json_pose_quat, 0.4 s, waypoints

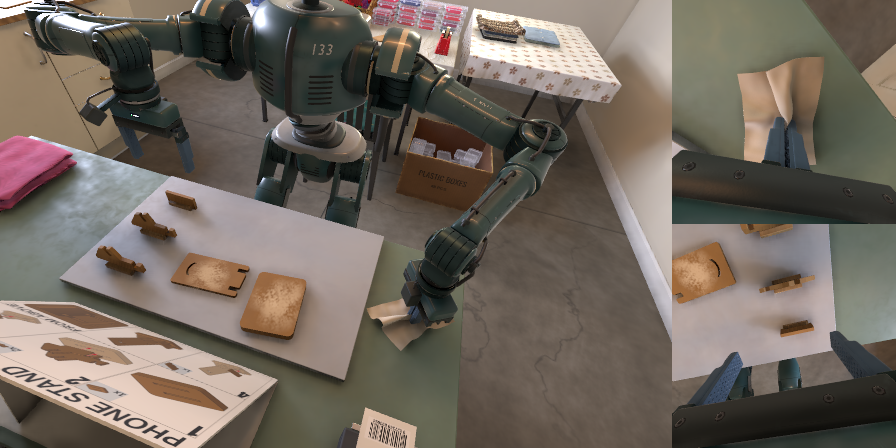R 372 -186 1000, 0 0 -100, 0 -100 0, 110. L 444 386 833, -1 0 -100, 87 50 -1, 2. Base. Camera 803 278 1418, -67 -14 -73, -29 95 9
{"right": {"position": [0.372, -0.186, 1.000], "rotation": [0.000, -1.000, 0.000, 0.000], "gripper": 0.110}, "left": {"position": [0.444, 0.386, 0.833], "rotation": [0.003, -0.499, -0.866, 0.002], "gripper": 0.002}, "base": [0.000, 0.000, 0.000]}

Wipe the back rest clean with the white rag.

{"right": {"position": [0.373, -0.186, 1.000]}, "left": {"position": [0.446, 0.375, 0.865], "rotation": [0.005, -0.499, -0.867, 0.003], "gripper": 0.005}}
